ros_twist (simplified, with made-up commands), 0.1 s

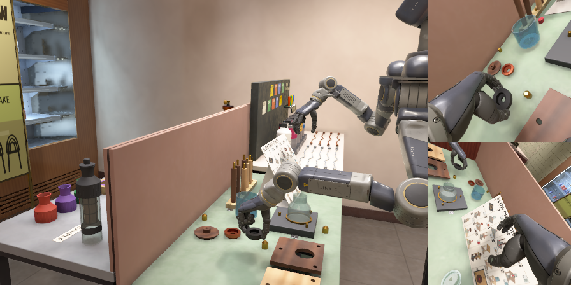R 419 -296 300, 0 0 -100, 76 65 0, 65, tips 15 7 124, 24 87 126, 6 87 125, -10 40 66, -21 39 60. L 487 319 77, 0 0 -100, -92 39 0, 50, tips 15 -15 124, 23 -80 125, 7 -79 126, -10 -41 58, -21 -40 53. Base. Camera 262 1254 559, 35 -91 -21, -93 -36 1

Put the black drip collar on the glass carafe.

right_twist: {linear: {x: 0.000, y: 0.000, z: 0.000}, angular: {x: 0.00, y: 0.00, z: 0.00}}
right_gripper: {position: 0.065}
right_thumb: {thumb_x: 0.000, thumb_y: 0.000, thumb_z: 0.000}
right_index: {index_x: 0.000, index_y: 0.000, index_z: 0.000}
right_middle: {middle_x: 0.000, middle_y: 0.000, middle_z: 0.000}
right_ring: {ring_x: 0.000, ring_y: 0.000, ring_z: 0.000}
right_little: {little_x: 0.000, little_y: 0.000, little_z: 0.000}
left_twist: {linear: {x: -0.079, y: -0.192, z: 0.104}, angular: {x: 0.00, y: 0.00, z: 0.00}}
left_gripper: {position: 0.035}
left_thumb: {thumb_x: 0.000, thumb_y: 0.000, thumb_z: 0.000}
left_index: {index_x: 0.004, index_y: 0.010, index_z: 0.000}
left_middle: {middle_x: 0.000, middle_y: 0.000, middle_z: 0.000}
left_ring: {ring_x: 0.000, ring_y: 0.000, ring_z: 0.000}
left_little: {little_x: 0.000, little_y: 0.000, little_z: 0.000}
cmd_vel: {linear: {x: 0.000, y: 0.000}, angular: {z: 0.00}}
